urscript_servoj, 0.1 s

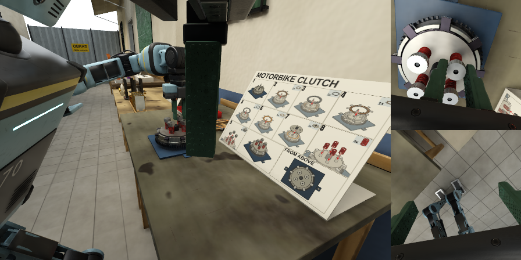R joints 160 65 -91 111 -61 114 -107, 398 -338 253, 0 0 -100, -35 -94 0, 110. L joints 138 55 -95 111 102 -95 156, 477 273 100, -1 0 -100, 98 17 -1, 24. Torso joints 335. Base. Camera 389 -398 307, 21 91 -36, 98 -22 1
servoj([2.7919, 1.1265, -1.5886, 1.9359, -1.0672, 1.9949, -1.8630]) # right
rq_move(0) # right
servoj([2.4154, 0.9657, -1.6528, 1.9357, 1.7830, -1.6586, 2.7190]) # left
rq_move(200) # left
set_torso([0.335])
set_base([0.000, 0.000, 0.0000])

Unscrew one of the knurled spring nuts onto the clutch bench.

rq_move(165) # left
